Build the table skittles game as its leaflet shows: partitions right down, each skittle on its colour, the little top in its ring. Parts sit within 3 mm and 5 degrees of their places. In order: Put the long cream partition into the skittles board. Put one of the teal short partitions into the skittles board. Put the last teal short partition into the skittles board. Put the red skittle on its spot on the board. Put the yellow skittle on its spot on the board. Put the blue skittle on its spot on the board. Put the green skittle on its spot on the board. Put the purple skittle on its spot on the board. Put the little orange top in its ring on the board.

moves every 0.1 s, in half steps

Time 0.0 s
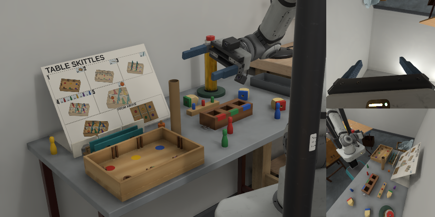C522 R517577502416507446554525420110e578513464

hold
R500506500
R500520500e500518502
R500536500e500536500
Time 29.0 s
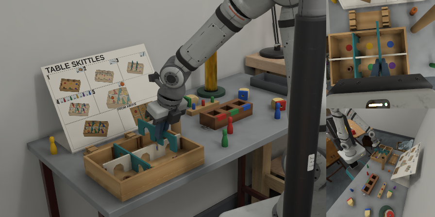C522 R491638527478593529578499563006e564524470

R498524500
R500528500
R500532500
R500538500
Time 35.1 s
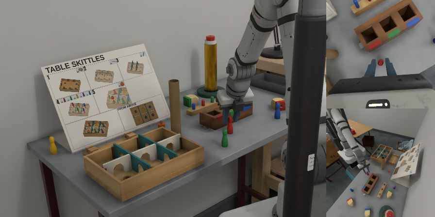C522 R550651577492592538597499523023e570528493

hold
hold
hold
hold
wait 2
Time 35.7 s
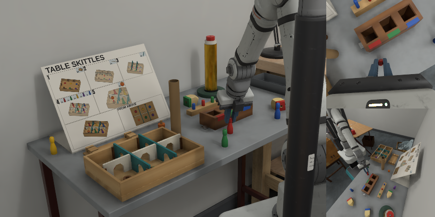C522 R550650577492592538597499523014e570528493

R502480500
R502454500
R500424500
R496408498
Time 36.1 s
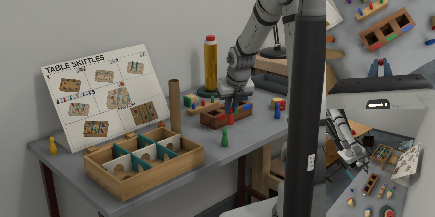C522 R550639577492592538597499523014e572526487

R483410489500496500500
R466426479500492500500
R441450465500484500500
R418468453500478500500
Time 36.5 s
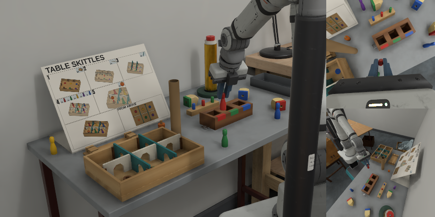C522 R541626571489592538595499531014e574524475

R405484446500474500500
R403496442498472502500
R401502442498470502500
R401502440498470502500
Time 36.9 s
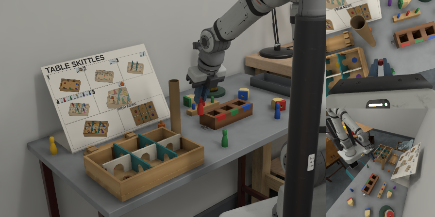C522 R523624561483592535588499547014e573523471

R399502440500472500500
R399502440500472500500
R401504440498470502500
R401502440498470502500
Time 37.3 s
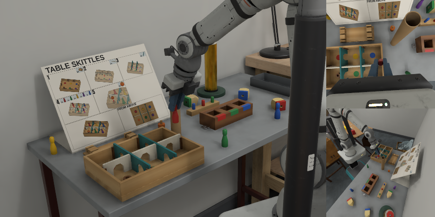C522 R500625547475592530575499566014e570523471

R401502440500470502500
R399502440500472502500
R401502440498472502500
R401502440498470500500
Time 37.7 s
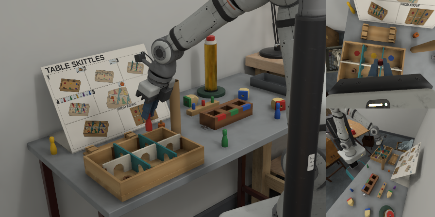C522 R480625535470592524560499580014e564524472

R401502440500470500500
R401504440500472500500
R407508442498476502500
R413512447498482502500
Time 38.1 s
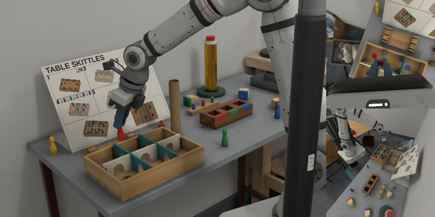C522 R460626522466592518545499590014e554527474

R437518463500488502500
R460524477
R481522490
R494518497
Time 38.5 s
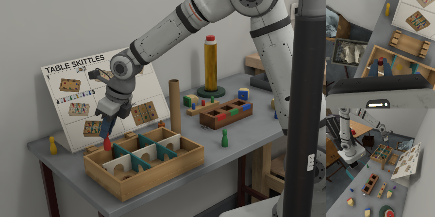C522 R452630518465592517541499591014e547529475

hold
hold
hold
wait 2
R500514502
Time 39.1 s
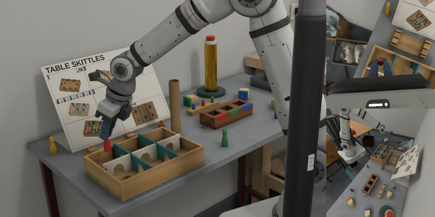C522 R452631518465592517541499591014e546529475

R501530506
R501546506
R500552504
R502548500
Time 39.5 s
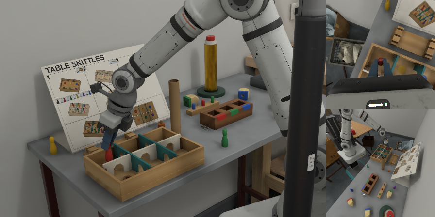C522 R453641519465592517541499591014e542531478

R500538500
R502526500
R500518500
R500508500
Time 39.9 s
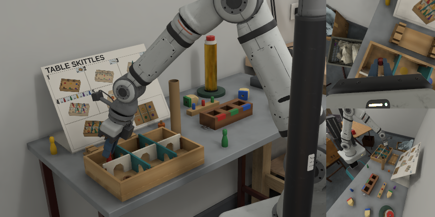C522 R453646519465592517541499591014e539533479

hold
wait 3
R500502500498500500516
hold
hold
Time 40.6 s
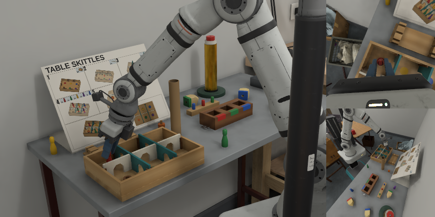C522 R453646519465592516541500591026e539533479

hold
R502488498
R504468498
R494454504502502500500
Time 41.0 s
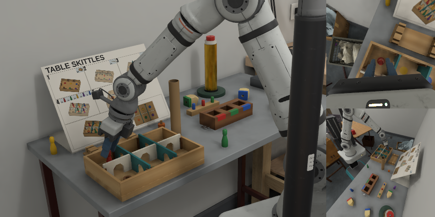C522 R453643519465592516541500591030e540532479

R477454518502506500500
R449468537500514500508
R424482555500522502500
R409492566502528504500
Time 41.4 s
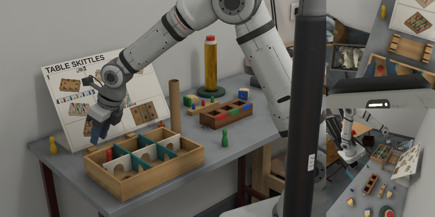C522 R446636524466592519548499588030e536534481

R406498568502530504500
R405498566502532504500
R403498567502532504500
R405500566502530504500
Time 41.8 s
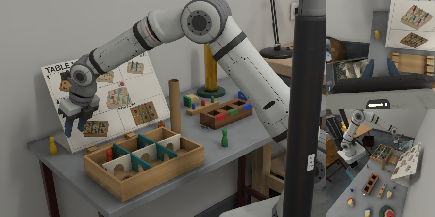C522 R423635540470591529568499573038e519546488

R409504566502528504500
R423508557502522504500
R443512541502512504500
R466512525
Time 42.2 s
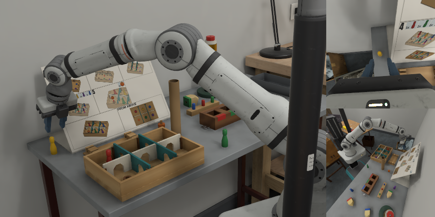C522 R407637551473590534579500562038e505563494

R483512513502502502500
R493510507
hold
hold
